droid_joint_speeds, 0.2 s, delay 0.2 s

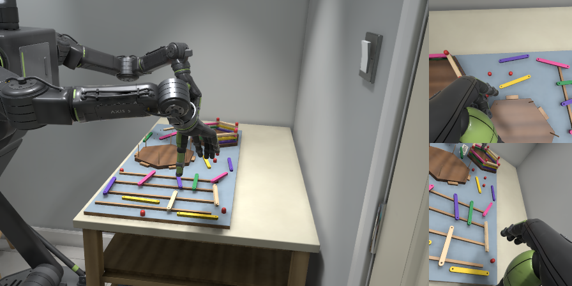R joints 83 37 -74 52 113 -74 -61, 619 -231 177, 2 7 -100, 33 94 7, 96, tips 15 -12 123, 21 106 124, 4 106 125, -13 107 122, -28 104 102. L joints 60 50 -45 96 76 -88 67, 513 221 180, -27 -55 -79, -84 -26 47, 71, tips 15 12 123, 15 -104 124, 6 -44 74, -10 -40 66, -21 -39 60. Torso joints 433. Base. Camera 760 -1135 557, -9 94 -34, 99 11 5

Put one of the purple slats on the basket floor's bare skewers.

[0.01, 0.00, 0.00, 0.01, 0.00, 0.00, 0.01, 0.00, 0.000, 0.000, 0.000, 0.000, 0.000, 0.000, 0.000, 0.000, 0.000, 0.000, 0.000, 0.000, 0.000, 0.000, 0.000, 0.53, -0.69, -0.85, -0.11, -0.41, -0.01, 0.58, 0.26, 0.000, 0.000, 0.000, 0.000, 0.000, 0.000, 0.000, 0.000, 0.000, 0.000, 0.000, 0.000, 0.000, 0.000, 0.000, -0.004, 0.000, 0.000, 0.00]
